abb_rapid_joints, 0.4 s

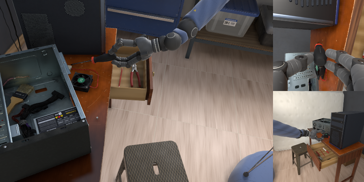R joints 82 108 -115 117 14 -39 -90, 594 -864 754, 79 -50 -34, -29 18 -94, 25, tips 0 -22 174, 15 25 177, -15 26 177. Torso joints 484. Camera 1034 -145 1470, -42 -51 -75, -82 56 8
MoveAbsJ [82.0,107.7,-114.6,116.6,14.2,-39.2,-89.5], vmax, fine, tool0;
g_MoveTo 25.1;
Set_thumb [0.0,-22.0,174.3];
Set_index [15.2,25.3,176.6];
Set_middle [-15.2,25.9,176.7];
Set_torso [483.8];

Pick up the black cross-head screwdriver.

MoveAbsJ [85.2,108.7,-115.5,116.5,11.8,-37.8,-89.8], vmax, fine, tool0;
g_MoveTo 9.9;
Set_thumb [0.0,-16.3,172.9];
Set_index [15.2,18.8,175.4];
Set_middle [-15.2,18.9,175.6];
Set_torso [490.5];
